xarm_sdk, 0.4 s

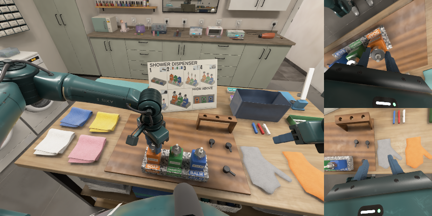R 404 -330 241, 43 6 -90, 16 -99 2, 55. L 386 83 143, 0 0 -100, 65 76 0, 41. Base. Camera 112 12 580, 74 11 -66, 14 -99 0
right.set_servo_cartesian([404.0, -329.9, 241.3, 178.9, -25.6, 9.9])
right.set_gripper_position(427)
left.set_servo_cartesian([385.5, 83.3, 143.1, 179.9, 0.3, 139.2])
left.set_gripper_position(318)
base.move(0.0, 0.0, 0.0)

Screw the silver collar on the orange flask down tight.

right.set_servo_cartesian([404.0, -329.9, 241.1, 178.9, -25.7, 9.8])
left.set_servo_cartesian([385.4, 83.4, 141.2, 180.4, 0.1, 181.9])
left.set_gripper_position(355)
